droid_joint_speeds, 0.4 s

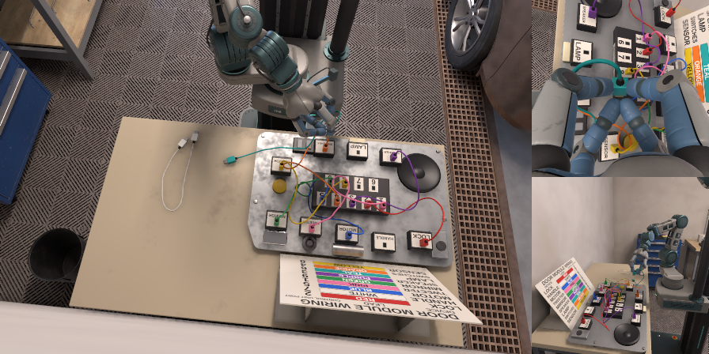R joints 80 -106 -21 137 -29 26 85, 328 118 219, 27 61 -74, 82 -55 -16, 13, tips 0 -23 156, 21 0 156, 0 9 151, -9 0 150. Torso joints 593. Base. Camera 830 6 1074, -38 -3 -93, -11 99 1

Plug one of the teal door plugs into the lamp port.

[-0.23, -0.05, 0.33, 0.00, -0.01, -0.18, 0.35, 1.00, 0.000, 0.000, 0.000, 0.001, -0.002, 0.000, 0.000, 0.000, 0.000, 0.000, 0.000, 0.000, 0.000, 0.000, 0.000, 0.000]
